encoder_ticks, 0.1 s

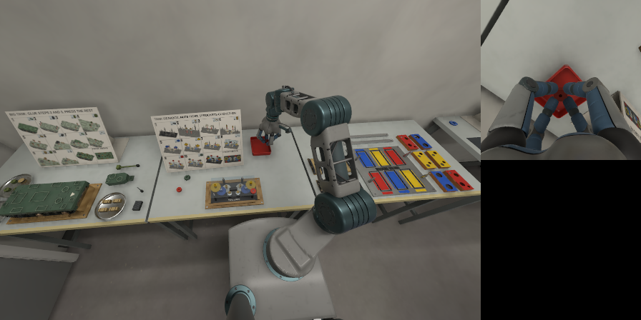R joints 59 -73 44 77 1 58 -80, 607 -34 87, 1 0 -100, -4 100 0, 20, tips 0 -20 157, 19 0 157, 0 19 157, -20 0 157. Torso joints 572. Base. Camera 13 158 754, 58 -4 -82, -7 -100 0
2725,1217,2552,2923,2056,2710,1143,20,0,-20,157,19,0,157,0,19,157,-20,0,157,572,0,0,2048

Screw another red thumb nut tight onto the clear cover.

2817,1110,2466,3057,2049,2666,925,5,0,-14,154,8,0,151,0,7,151,-9,0,151,572,0,0,2048
